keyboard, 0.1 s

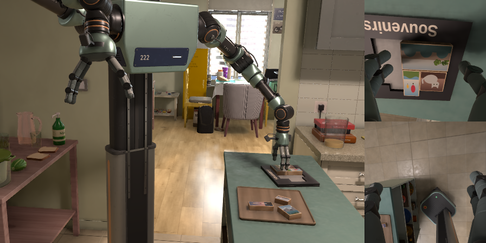R -196 146 877, 9 94 -32, -99 13 11, 126, tips 0 -75 146, 12 74 147, -12 74 147. L 467 562 1619, 0 100 1, -12 -1 99, 101, tips 0 60 145, 12 -59 147, -12 -58 147. Base. Camera 619, 1 23 97, 100 -3 0

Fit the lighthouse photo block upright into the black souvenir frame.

L> a1 r1 s3 e1 l1 z3 thumb 0 3 0 index 0 -2 0 middle 0 -3 0
